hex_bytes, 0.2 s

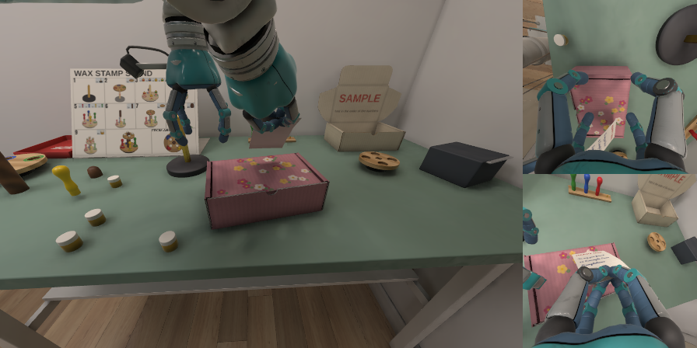R 26 64 294, 30 62 72, 78 27 -56, 2, tips 0 -7 123, 5 0 123, 0 8 124, -7 0 123. L -108 97 324, 1 100 -1, -85 2 52, 78, tips 0 46 123, 47 0 123, 0 -46 124, -46 0 123. Base. Head -3 30. Camera 1102, 0 50 87, 100 0 0

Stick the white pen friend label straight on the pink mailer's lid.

73E7808597FA7F67F2FFF8008008008008008008008008008008008008008008008008008005F8800800800800800800800800800800800800800800800800800
